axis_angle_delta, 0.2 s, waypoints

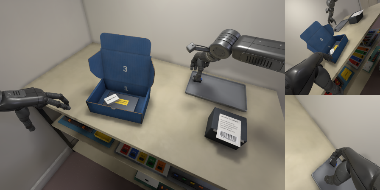R 587 -392 113, 0 1 -100, 97 -26 -1, 60, tips 15 9 125, 24 84 126, 6 85 125, -10 40 66, -21 39 59. L 441 214 133, 6 -13 -99, -48 87 -14, 96, tips 15 12 123, 24 -106 124, 7 -107 125, -10 -40 66, -22 -39 60. Base. Head -13 42. Camera 120 -18 524, 66 -16 -73, -22 -98 2

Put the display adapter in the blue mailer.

right position: 5.5 -7.2 -2.9; rotation: -0.03 -0.04 -1.00 7.6; gripper: 6.1; thumb: 0.0 -0.1 0.0; index: 0.0 0.0 0.0; middle: 0.0 0.0 0.0; ring: 0.0 0.0 0.0; little: 0.0 0.0 -0.1
left position: 0.0 0.0 0.0; rotation: -0.98 -0.09 -0.15 0.1; thumb: 0.0 0.0 0.0; index: 0.0 -0.1 0.0; middle: 0.0 0.0 0.0; ring: 0.0 -0.1 -0.1; little: 0.0 0.0 -0.1
base: 0.0 0.0 0.0
head: -0.2 0.0
